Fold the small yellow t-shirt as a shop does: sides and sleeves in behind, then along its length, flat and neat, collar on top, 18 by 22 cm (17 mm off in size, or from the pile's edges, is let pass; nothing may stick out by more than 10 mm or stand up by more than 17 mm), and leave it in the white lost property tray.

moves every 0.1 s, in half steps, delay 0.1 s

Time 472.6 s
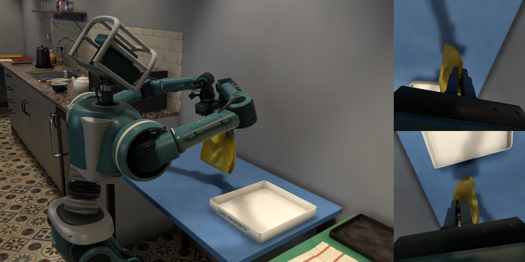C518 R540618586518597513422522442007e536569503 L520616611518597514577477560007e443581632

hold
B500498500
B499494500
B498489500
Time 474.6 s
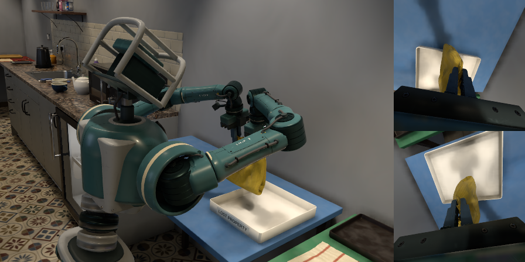C518 R565618541518597513422522441007e561569460 L545616566518597514576477560007e467581589

B497479500
B497483500
B498488500
B499493500
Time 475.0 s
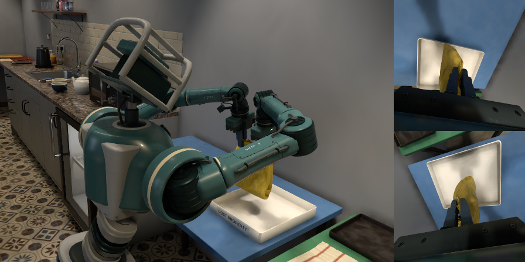C518 R569618533518597513422522441007e566569452 L549616559518597514576477560007e471581580

hold
hold
hold
hold
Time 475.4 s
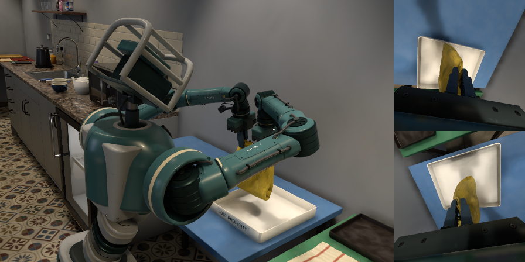C518 R569618532518597513422522441007e567569450 L549616558518597514576477560007e472581579

hold
hold
R503500500 L503500500
R508500500501500499500 L508500500501500499500
R516500499 L516500499
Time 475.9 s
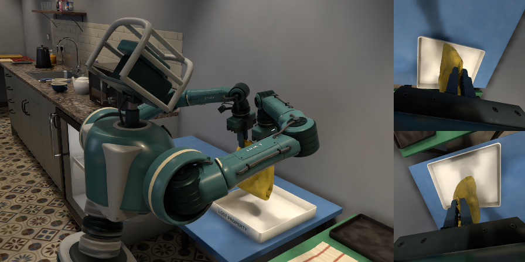C518 R569618532518597513422522441007e566569450 L550616558518597514576477561007e472581579

R521500499501500499500 L521500499503500497500
R528500500503500497500 L527500499
R534500500504500496500 L533500502503500497500
R538500502503500494500 L538500502503500494500
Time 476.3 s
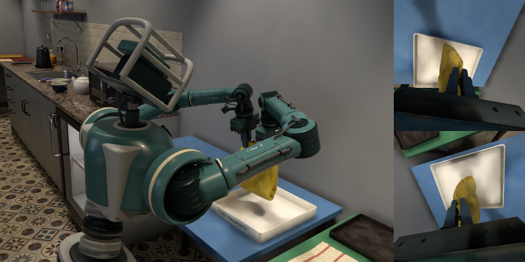C518 R573618532519597515423524441007e567570449 L554616558519597515576476560007e475581577

R541500505503500494500 L541502505504500493500
R542500509506500494500 L539502509504500493500
R542502512506500494500 L541504513506500494500
R544506516506500492500 L544506516507500493500
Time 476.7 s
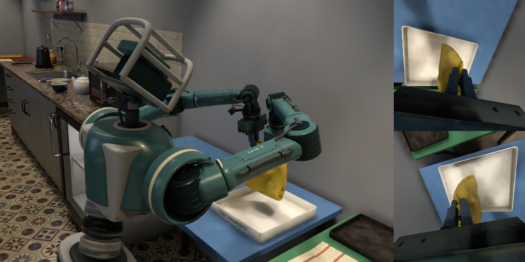C518 R582618533522596517424528442007e568572449 L562617559523596517575472560007e480581573

R546510519507500490500 L548510518507500490500
R546514522507500490500e500508508 L546514522507500490500
R545518520507500490500e500508511 L544518522507500490500
R541520522507500490500e500512511 L541520522507500490500
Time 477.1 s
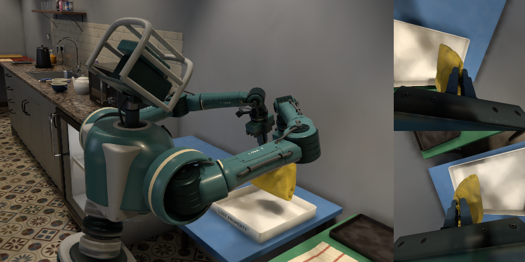C518 R591620537528594521425535443007e568574450 L571619563528594522573465558007e484582569

R537520520506500492500e500516511 L535520522507500490500
R529520522507500493500e500514514 L531522520506500492500
R525522520507500493500 L527522519504500493500
R522526517506500494500 L522524517506500494500
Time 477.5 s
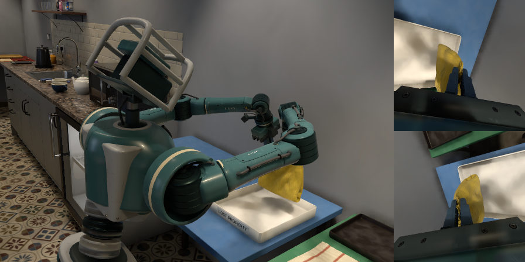C518 R599624541533591525428542445007e568577453 L579623567533591526571458556007e487585566

R520526514503500494500 L518524513
R514522511 L513524510503500497500
R508518509503500497500 L510518507501500496500
R507512504 L507512507501500496500
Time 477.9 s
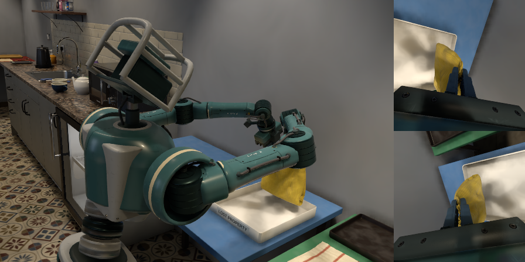C518 R603629544536589528429545446007e568580455 L583628570536589528570455555007e489588564

R504510501501500499500 L504508504
R501506501 L501508501501500499500
R497504500 L499506499
R496506496 L494506497
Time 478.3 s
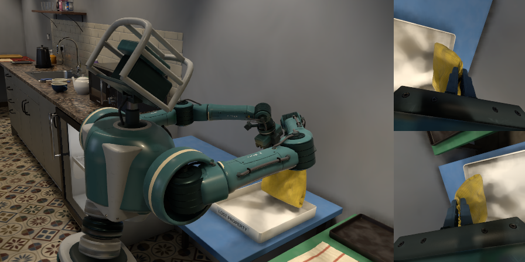C518 R604632545537589529430547446007e568581456 L584630571537588529569453555007e489589564

R494508494 L492508494
R490512493 L489512491
R485514490 L487516490
R483518486 L485516487
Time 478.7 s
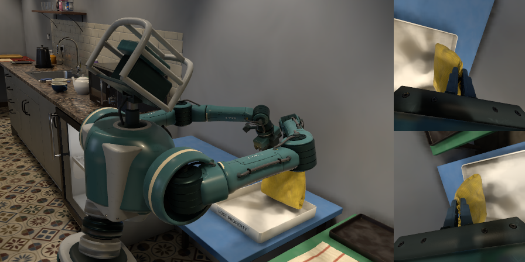C518 R602633544537588529430547446007e569582454 L582632570537588529569453555007e488590566

R480518483 L480518486
R476516481 L476516481
R473514478 L472516480
R469512477e506492477 L471514476
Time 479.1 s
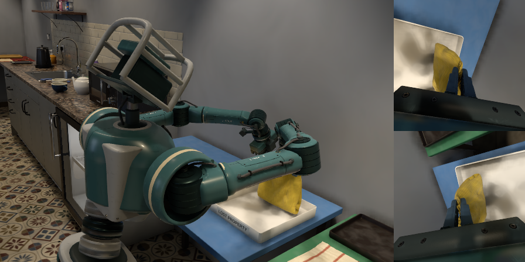C518 R598637541537588529430547447007e570582450 L579636567538588529569453555007e485591569

R469512474e505488476 L468512476
R466514474e506496475 L465514473
R465518473e506500477 L465516473
R465520475 L468520473
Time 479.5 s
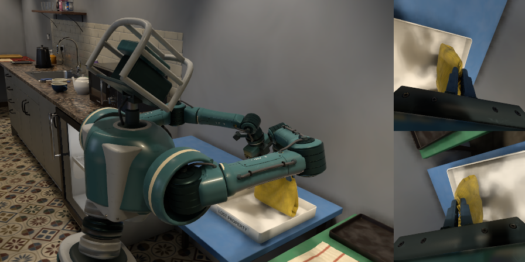C518 R592640536537588529430547447007e572581445 L572638562538588529569453555007e481592573

R466522474 L468522476
R466526474 L466526474
R466530474 L465530475
R466534474 L466532474
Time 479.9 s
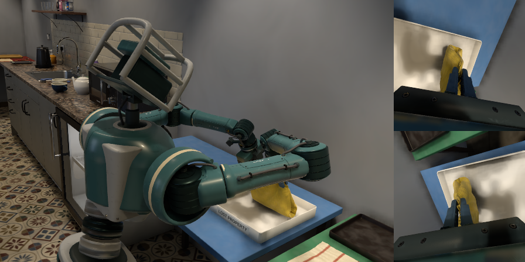C518 R585644530537588529430547447007e573582441 L565643556538588529569453555007e478594576

R471534476 L468534476
R473534478 L472534477
R473536481 L473538478
R476538481 L476538481e493532504
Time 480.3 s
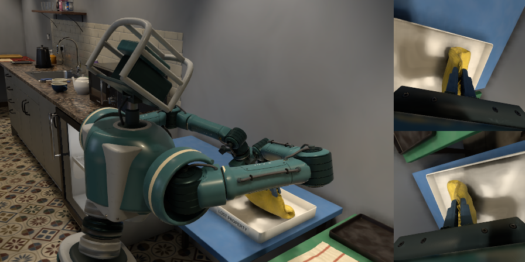C518 R578651525537588529430547447007e574585438 L558650551537588529569453555007e476597578

R478538483 L478538483e493550501
R479538484 L479538484e487566501
R480536486 L480536486e487564498
R483536486 L482534487e490554496
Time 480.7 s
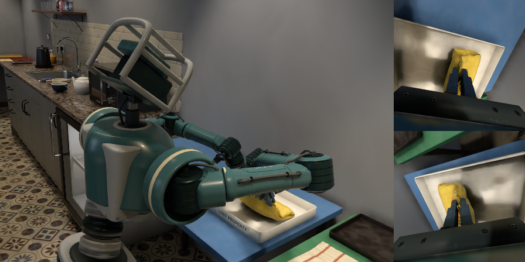C518 R574659522537588529430547446007e574588437 L554658547537588529569453555007e474607579

R485532487 L485532487e492544494
R486532489 L486532489e492540494
R487530490 L487530490e492536494
R487526493 L489526491e492532494
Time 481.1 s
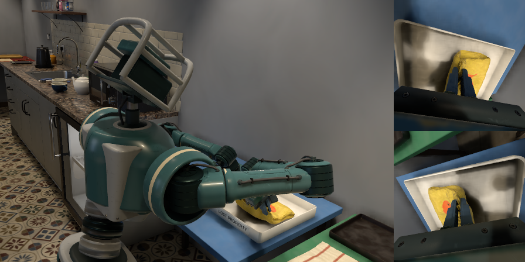C518 R570666519537588529430547447007e575591437 L550665545537588529569453555007e472617578

R490522493 L492522491e490528496
R492516494 L493518493e494522494
R494514494 L494514494e496516496
R497510497 L496508496
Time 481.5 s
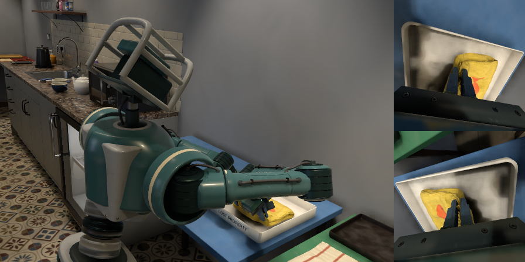C518 R568671518537588529430547446007e575594437 L548670543537588529569453555007e470623576

R499506499 L496506499
hold
hold
R500500500
